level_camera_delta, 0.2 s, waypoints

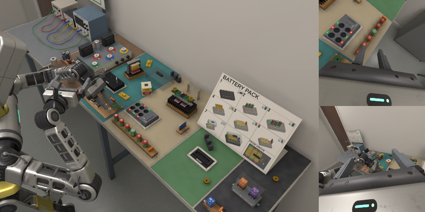R -317 721 839, 17 7 98, 98 -5 -17, 110. L -244 1024 1014, 59 73 -34, -40 -10 -91, 35. Base. Camera 1186, 0 71 70, 100 -1 0

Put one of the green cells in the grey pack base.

R500500500500500500500 L541523474510499510500
